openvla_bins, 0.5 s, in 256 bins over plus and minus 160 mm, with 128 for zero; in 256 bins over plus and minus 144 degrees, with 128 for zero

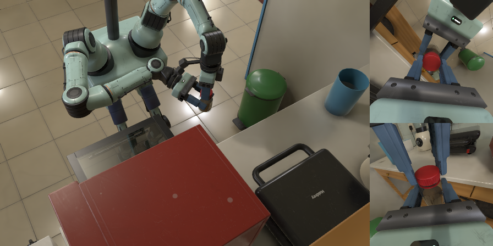R 79 -82 1289, 85 53 -5, -47 71 -52, 50. L 77 -112 1251, -3 58 81, 23 -79 57, 43. Camera 1072, 3 -58 -81

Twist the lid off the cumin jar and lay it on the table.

128 128 128 128 128 128 108 128 128 127 130 97 85 89
